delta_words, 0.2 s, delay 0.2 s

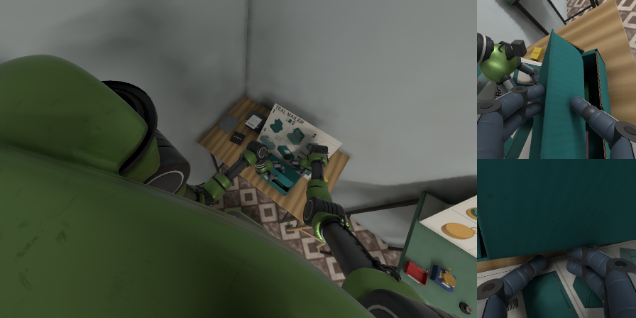R 336 919 367, -45 87 22, -72 -49 49, 23, tips 0 -21 145, 12 20 147, -12 19 147. L 221 829 293, 78 62 -5, -53 63 -57, 31, tips 0 25 144, 12 -22 145, -12 -25 146. Base. Camera 974, 0 91 42, 100 0 0

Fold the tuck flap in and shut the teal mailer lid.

R down 1 near 1 tipaway 0 open 1t500500500i500500500m500501500 L left 1 down 25 near 3 tipaway 1 ccw 10 tipleft 15 close 15t500499501i500500501m500503500 B500500500
